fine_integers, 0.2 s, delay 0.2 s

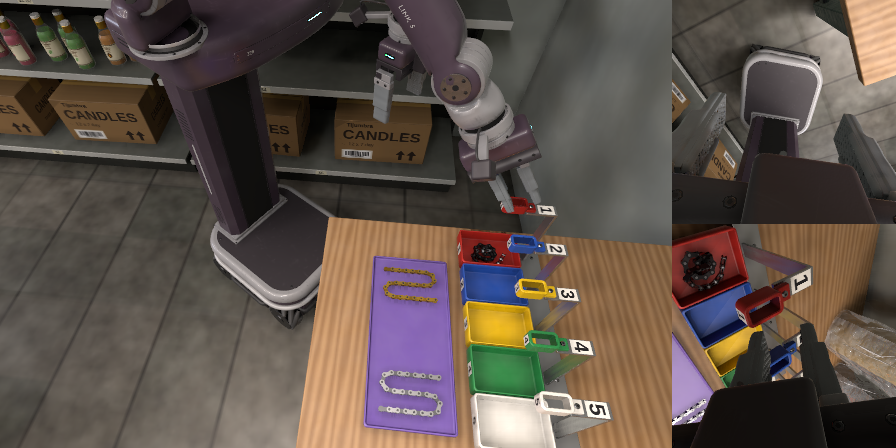R 649 -21 978, 59 17 -79, 64 50 58, 28. L 382 36 995, 0 0 -100, 0 -100 0, 94. Camera 683 -502 1450, -37 45 -81, 77 64 0
64922,-2102,97830,12279,22933,6169,2816,38241,3576,99451,-31406,10,29,9400

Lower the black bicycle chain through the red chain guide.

64094,-2396,100389,12283,22941,6166,7216,38237,3561,99453,-31406,10,14,9400
